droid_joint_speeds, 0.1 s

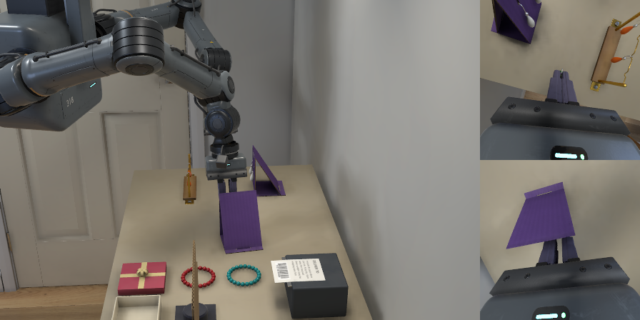R joints 112 10 -128 98 -64 11 65, 493 -107 72, 9 -18 -98, -94 -34 -2, 14. L joints 101 65 -121 126 -43 -3 -102, 407 200 52, 17 -43 -89, -92 -39 1, 4. Torso joints 558. Base. Camera 794 -1386 798, -19 89 -42, 98 20 -1

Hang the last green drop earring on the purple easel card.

[0.00, -0.01, 0.02, 0.03, -0.01, -0.01, 0.04, 0.85, 0.00, 0.00, 0.00, 0.00, 0.00, 0.00, 0.00, 0.95, 0.000, 0.000, 0.000, 0.00]
